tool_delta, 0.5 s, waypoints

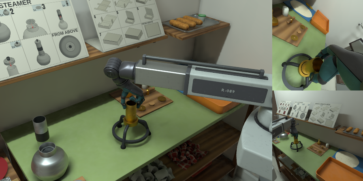R -1 727 1056, -8 99 -10, 91 12 41, 49, tips 15 14 122, 24 78 123, 6 77 123, -8 28 65, -17 31 57. Base. Camera 1709, 1 52 85, 100 -3 0

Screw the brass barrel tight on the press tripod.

R501500501500498486511t500496500i500507500m500507500r500501507l500500508 B500500500
